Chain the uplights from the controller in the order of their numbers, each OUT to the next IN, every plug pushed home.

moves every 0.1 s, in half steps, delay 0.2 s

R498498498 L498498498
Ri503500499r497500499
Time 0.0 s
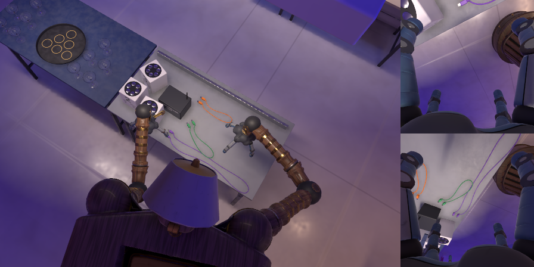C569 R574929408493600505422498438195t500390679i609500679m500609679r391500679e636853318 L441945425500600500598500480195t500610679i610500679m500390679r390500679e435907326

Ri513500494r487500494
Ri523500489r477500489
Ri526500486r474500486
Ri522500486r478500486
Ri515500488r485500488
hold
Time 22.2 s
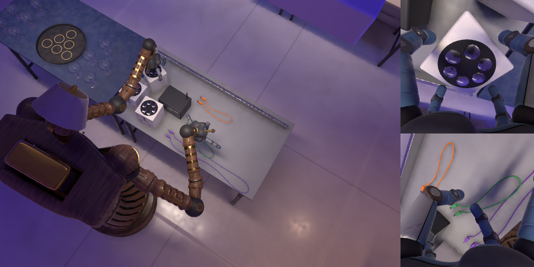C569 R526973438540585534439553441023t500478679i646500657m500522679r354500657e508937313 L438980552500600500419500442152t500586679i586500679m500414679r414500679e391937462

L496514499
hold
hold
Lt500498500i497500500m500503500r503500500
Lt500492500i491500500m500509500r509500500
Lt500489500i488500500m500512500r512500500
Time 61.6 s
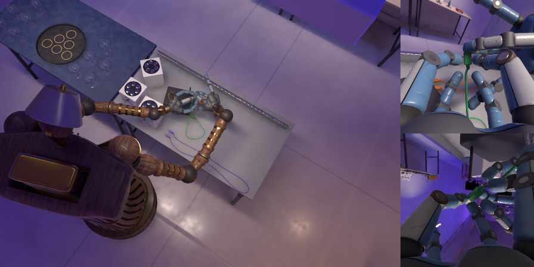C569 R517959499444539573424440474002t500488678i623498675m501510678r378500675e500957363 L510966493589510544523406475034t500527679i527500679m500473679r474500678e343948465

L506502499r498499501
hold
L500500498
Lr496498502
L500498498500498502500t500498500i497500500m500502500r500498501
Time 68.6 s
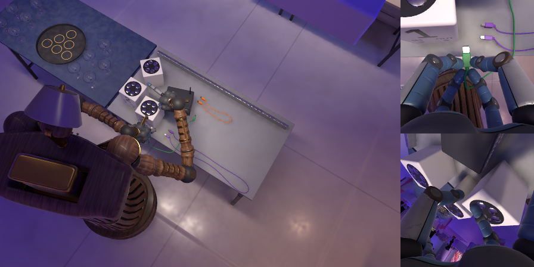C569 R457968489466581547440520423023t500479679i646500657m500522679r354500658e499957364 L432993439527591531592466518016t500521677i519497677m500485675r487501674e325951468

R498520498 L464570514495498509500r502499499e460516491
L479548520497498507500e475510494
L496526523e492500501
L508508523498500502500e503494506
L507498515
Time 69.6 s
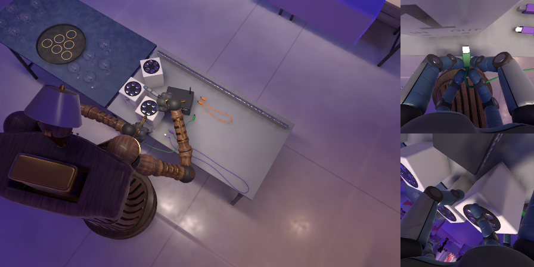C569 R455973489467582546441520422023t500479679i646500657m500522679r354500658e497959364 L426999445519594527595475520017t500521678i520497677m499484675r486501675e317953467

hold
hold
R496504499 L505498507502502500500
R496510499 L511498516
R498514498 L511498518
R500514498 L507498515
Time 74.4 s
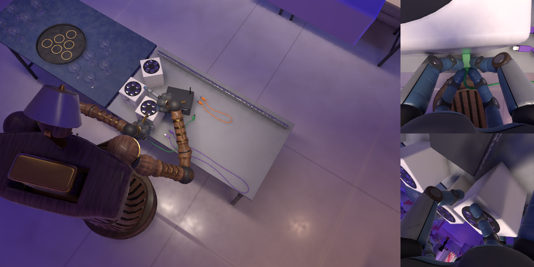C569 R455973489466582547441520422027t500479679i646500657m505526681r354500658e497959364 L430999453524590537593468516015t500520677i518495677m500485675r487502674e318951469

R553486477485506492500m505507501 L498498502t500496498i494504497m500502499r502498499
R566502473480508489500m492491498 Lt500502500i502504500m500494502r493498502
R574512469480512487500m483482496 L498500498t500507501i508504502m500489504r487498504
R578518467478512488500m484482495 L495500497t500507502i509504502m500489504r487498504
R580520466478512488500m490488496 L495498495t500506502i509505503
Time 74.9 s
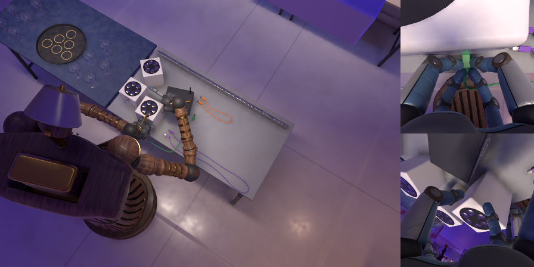C569 R469971483475589537437514423039t500479679i646500657m514538684r354500658e506950364 L430999453524590537593469516019t500521677i519495677m500482676r484501675e318951469

R580520466477514486500m495494497 L495496495t500502501i507505502m500497501r497500501
R580520466477514486500 L493480493i506505502
R580516466477512486500 L492462489i505504501
R583510466479512483500 L486444480
R585504465479514483500 L483430472i500499500e511494504
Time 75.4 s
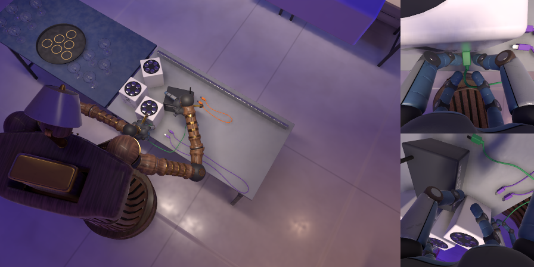C569 R493977475490597520429507430024t500479679i646500657m500522679r354500658e514942363 L429999452524590537593468517034t500527679i528501679m500473679r473500679e318950470

R589498463481514483500 L486414474500500500500i497498499e517490507
R591496464481512483500 L491406483500500500500e531464527
R589508465481512483500e542430497 L506404499503500493500e536440545
R584526468483512483500e550410496 L522406512504500487500
R572546470485512484500e530442499 L538416524507500483500
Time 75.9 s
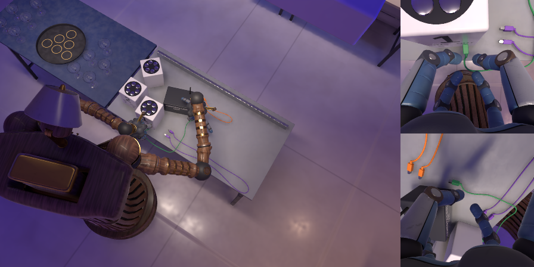C569 R519979465506600502422506438024t500479679i646500657m500522679r354500658e523928362 L427985447526589537593467516034t500527679i528500679m500473679r473500679e323942476

R553562475487510486500e505490507 L551428536508502476500
R520580486492506489500e490522512 L561438547509502470500
R491588497497504494500e482536513 L566448554511502468500
R484572501 L570456553512502465500
R488546500500500498500 L572458553512502463500
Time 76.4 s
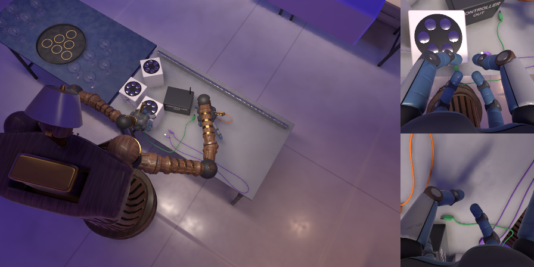C569 R534996459518598489418509444024t500479679i646500657m500522679r354500658e524925363 L441965457543579544584447512034t500527679i527500679m500473679r473500679e325935481

R494520499 L569458551512504463500
R496504499 L569458549512504463500
L569456547514504461500
L568452543514504461500
L566450542512504462500e499524484
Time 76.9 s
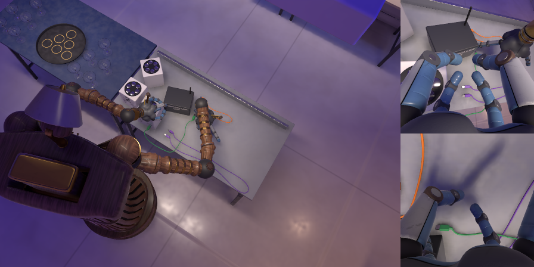C569 R532999459519598489417509444024t500479679i646500657m500522679r354500658e523928363 L462952473566556551563423503034t500527679i527500679m500473679r473500679e324934482

L564452540512504463500e502540473
L559456537512504465500e506534475
L552460534511504468500e511522480
L541468526508502474500
L527478518507502481500
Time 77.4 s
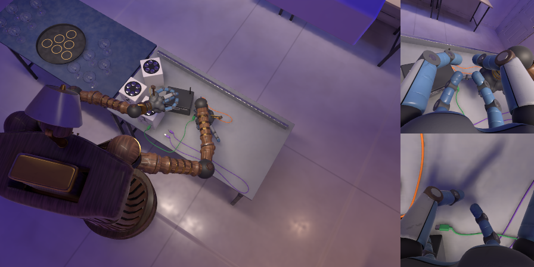C569 R532999459519598489417509444024t500479679i646500657m500522679r354500658e523928363 L480938485580527553536407492034t500527679i527500679m500473679r473500679e326939477

L512488508
L500496502
hold
L498500498
hold
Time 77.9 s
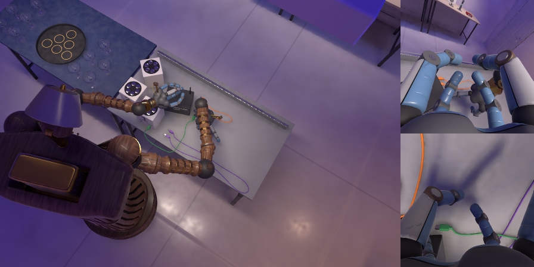C569 R532999460519598489417509444024t500479679i646500657m500522679r354500658e523928363 L486934489583516553526404488034t500527679i527500679m500473679r473500679e327941476

hold
R488506488
R476514476
R468518469502500502500
R471520470
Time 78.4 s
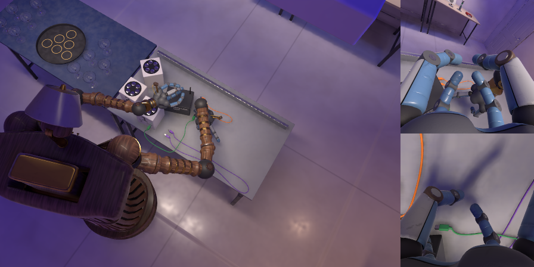C569 R531999458519598489417509444024t500479679i646500657m500522679r354500658e522929361 L486934489583516553526404488034t500527679i527500679m500473679r473500679e327941476

R478526477
R486528488
R493528495
R501524496
R511514494
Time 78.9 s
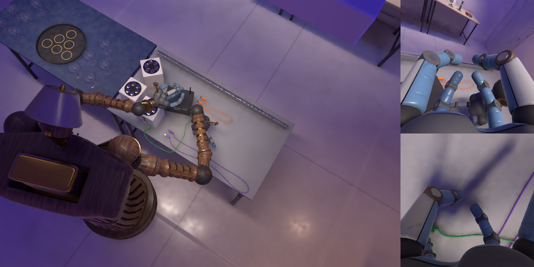C569 R525999452518598490417509444024t500479679i646500657m500522679r354500658e519934356 L486934489583516553526404488034t500527679i527500679m500473679r473500679e327941476

R521504490
R524498488
R524496488
R524496488
R524498488
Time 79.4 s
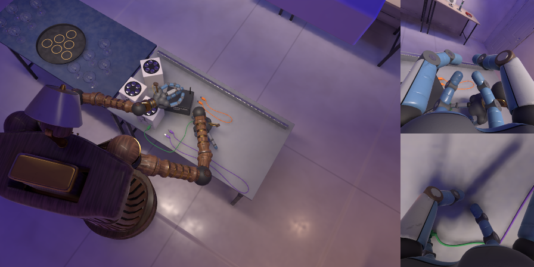C569 R530999450518598490417509444024t500479679i646500657m500522679r354500657e520933354 L486934489583516553526404488034t500527679i527500679m500473679r473500679e327941476

R524498488
R525496490
R524496488
R522496488
R511482494
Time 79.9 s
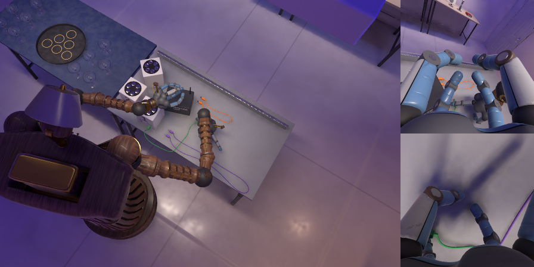C569 R538999448518598490417509444024t500479679i646500657m500522679r354500657e520931352 L486934489583516553526404488034t500527679i527500679m500473679r473500679e327941476

R500464500
R490456512502510500500
R484458527506522501500
R476470553511540504500
R472482574513556506500
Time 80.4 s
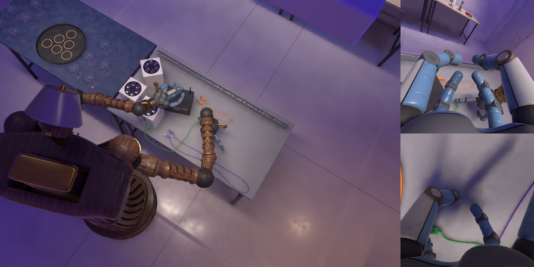C569 R539999449517598490414510449024t500479679i646500657m500522679r354500657e521930352 L486934489583516553526404488034t500527679i527500679m500473679r473500679e327941476

R468492585515564508500
R468496585515566508500
R469496578513562508500
R471496570512556508500
R479496554507542507500
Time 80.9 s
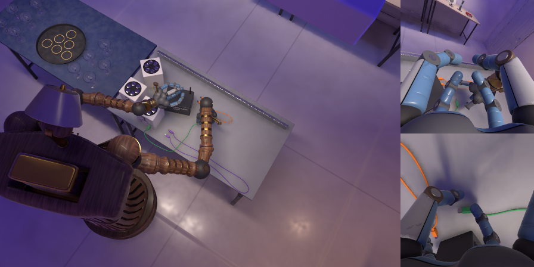C569 R531999470506600496400506504024t500479679i646500657m500522679r354500657e515940370 L486934489583516553526404488034t500527679i527500679m500473679r473500679e327941476

R486496537505528505500
R491496518504514501500
hold
hold
hold
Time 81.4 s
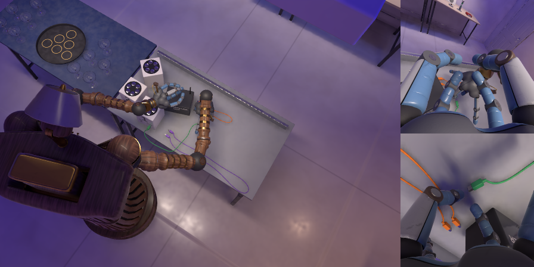C569 R526999481500600500406500534024t500479679i646500657m500522679r354500657e512942377 L486934489583516553526404488034t500527679i527500679m500473679r473500679e327941476

R497514494500514500500
R494528489500530500500e486518498
R494532487500530500500
R496528490500522500500
R497526492500512500500
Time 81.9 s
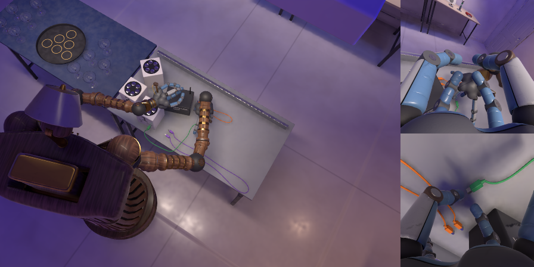C569 R526999480500600500411500546024t500479679i646500657m500522679r354500657e509946376 L486934489583516553526404488034t500527679i527500679m500473679r473500679e327941476

R497522496500506498500
R498518498
R498516498
R498508498
R498502498500500500500
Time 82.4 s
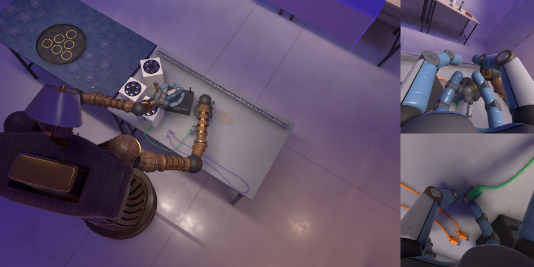C569 R526999479500600500416500554024t500479679i646500657m500522679r354500657e507949376 L486934489583516553526404488034t500527679i527500679m500473679r473500679e327941476

R498498498
Rt500505500m500495500
hold
Rt500506500m500495500
Rt500506500m500495500
Rt500505500m500495500
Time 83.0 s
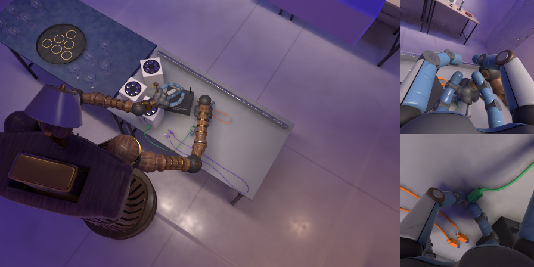C569 R526999479500600500416500554015t500483679i646500657m500518679r354500657e507949376 L486934489583516553526404488034t500527679i527500679m500473679r473500679e327941476

Rt500506500m500495500
Rt500506500m500494500
Rt500503498i499500501m500495497
Rt500508494i495500505m500487492r505500505
Rt500513490i492500506m500480486r507500506
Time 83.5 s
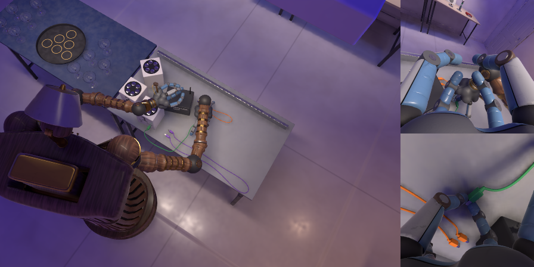C569 R526999479500600500416500554005t500489681i646500657m500514680r354500657e507949376 L486934489583516553526404488034t500527679i527500679m500473679r473500679e327941476

Rt500514490i492500506r508500506
Rt500515491i492500506m500481488r508500506
Ri492500506m500482489r508500506
Ri492500505r508500505
Ri492500505r508500505
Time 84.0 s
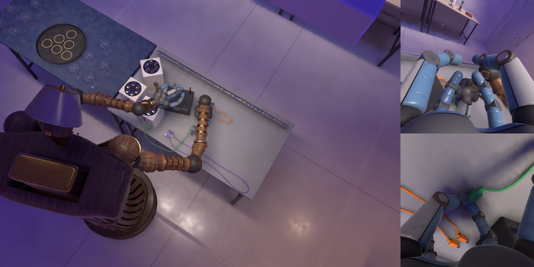C569 R526999479500600500416500554002t500490678i636500665m500511678r364500665e507949376 L486934489583516553526404488034t500527679i527500679m500473679r473500679e327941476

R498488498i492500505r508500505
R498468498i492500505r508500505
R496450501504498501500i491500505r509500505
R493438505509494507500
R490430512516488513500i494500503r505500503
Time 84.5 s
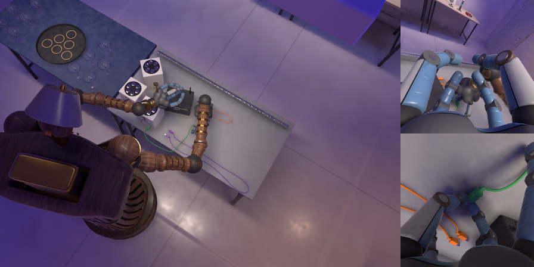C569 R525999479500600501416500554002t500490679i624500673m500512678r376500673e508948375 L486934489583516553526404488034t500527679i527500679m500473679r473500679e327941476

R486422523529480517500i496500502r505500502e511492480
R480420528538476522500 L498506498
R480420528540474524500 L500522498
R479420530544474521500 L500544500
R477420532548476518500 L502564502
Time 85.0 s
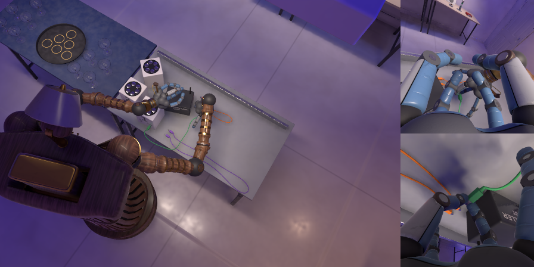C569 R521994485483596523410475536002t500490679i617500677m500512678r385500677e509947369 L486936489583516553526404488034t500527679i527500679m500473679r473500679e327942475

R477422532548476518500 L507572503502500498500
R479422532549478516500 L515572504
R479424532549480516500e481518497 L525562506
R479426530549482514500e480518503 L534546509
R480436526544484511500e479520508 L536532506
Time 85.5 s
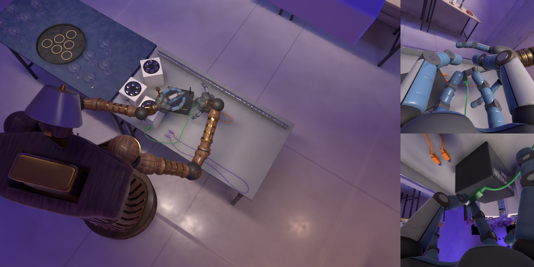C569 R515971495459574554412452499002t500490679i616500677m500512678r385500677e505952365 L489954490583515553525404487034t500527679i527500679m500473679r473500679e328950468

R483452521536490508500e481518509 L530520507
R488470514523494504500 L519510505
R493486505
R496494501502500502500
R496498499
